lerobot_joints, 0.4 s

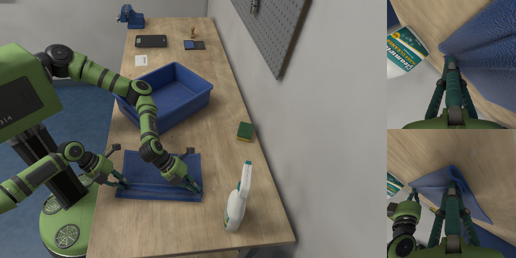R joints 74 11 -97 106 -141 69 -22, 464 112 904, 47 34 -81, -65 -48 -59, 19. L joints 60 35 -69 79 24 -69 -18, 680 269 904, 65 27 -71, -65 -28 -71, 7. Torso joints 753. Camera 919 -80 1690, -41 54 -74, 78 63 3
{"right_j1.pos": 73.8, "right_j2.pos": 11.5, "right_j3.pos": -96.8, "right_j4.pos": 105.9, "right_j5.pos": -141.1, "right_j6.pos": 68.8, "right_j7.pos": -22.4, "right_grip.pos": 18, "left_j1.pos": 60.1, "left_j2.pos": 35.4, "left_j3.pos": -69.2, "left_j4.pos": 79.4, "left_j5.pos": 24.0, "left_j6.pos": -69.2, "left_j7.pos": -18.4, "left_grip.pos": 7, "t1.pos": 752.5}

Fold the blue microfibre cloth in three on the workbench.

{"right_j1.pos": 75.1, "right_j2.pos": 7.3, "right_j3.pos": -95.4, "right_j4.pos": 106.5, "right_j5.pos": -139.9, "right_j6.pos": 73.0, "right_j7.pos": -20.1, "right_grip.pos": 38, "left_j1.pos": 60.2, "left_j2.pos": 41.2, "left_j3.pos": -67.8, "left_j4.pos": 86.3, "left_j5.pos": 26.4, "left_j6.pos": -71.5, "left_j7.pos": -19.3, "left_grip.pos": 41, "t1.pos": 752.3}
